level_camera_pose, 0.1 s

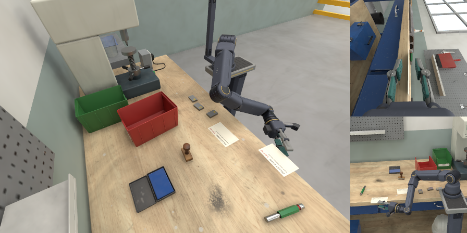R 412 594 359, -4 2 -100, 0 -100 -2, 30. Camera 596, -5 71 70, 100 7 0
R603648340496502400500400498030

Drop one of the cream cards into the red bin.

R600648338496502400500400498030
